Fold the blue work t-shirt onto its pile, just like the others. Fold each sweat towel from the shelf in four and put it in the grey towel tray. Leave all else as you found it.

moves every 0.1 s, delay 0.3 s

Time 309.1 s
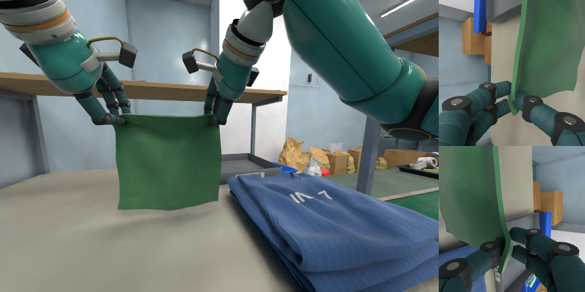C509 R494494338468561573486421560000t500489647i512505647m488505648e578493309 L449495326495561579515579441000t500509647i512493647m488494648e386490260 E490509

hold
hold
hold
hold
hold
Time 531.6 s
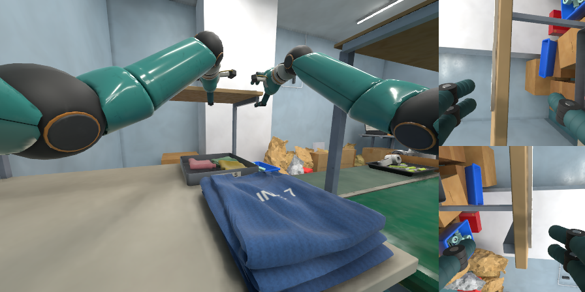C508 R533466415474517595494402516080t500451646i512548647m488548647e572498302 L487468400496517599506598484079t500549645i512452646m488453646e452496290 E494509

R498500505 L498501505
R498500505 L498500505
R499501506 L499500505
R499501506 L498500506
R498500505 L498501506
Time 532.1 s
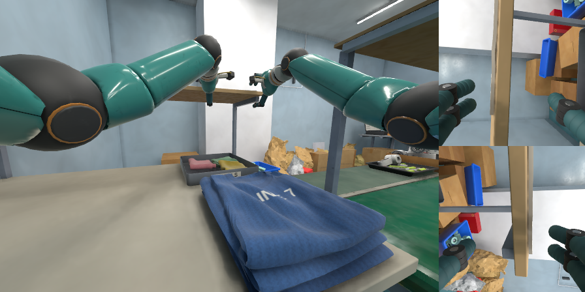C508 R532466418474517595494402516080t500451646i512548647m488548647e570496303 L486468403496516599506599484079t500549645i512452646m488453646e452494291 E494509

R498500505 L498501505
R499501506 L499501505
R499501506 L499500506
R498500505 L499500506
R498500505 L498501505
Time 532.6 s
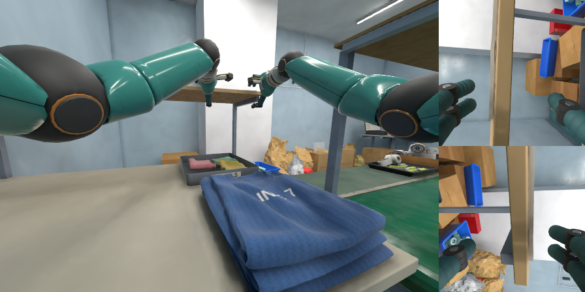C508 R531467421474517595494402516080t500451646i512548647m488548647e568493304 L485468406496516599506599484079t500549645i512452646m488453646e452492291 E494509

R498501505 L498501505
R498502505 L498501505
R498501505 L498501505
R499501506 L498501505
R499501506 L498500506
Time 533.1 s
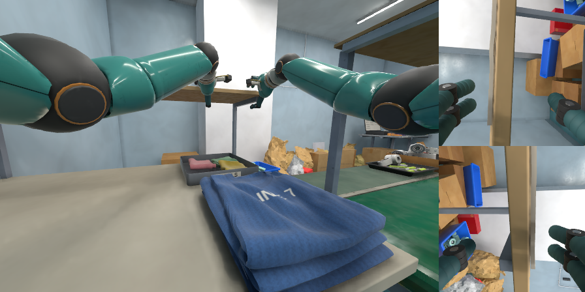C508 R530467424474517595494402516080t500451646i512548647m488548647e566491305 L484469409496517599506598484079t500549645i512452646m488453646e453489292 E494509

R498502505 L498501506
R498500505 L498501505
R499501505 L499502505
R499503504 L499502504
R498504504 L499504504
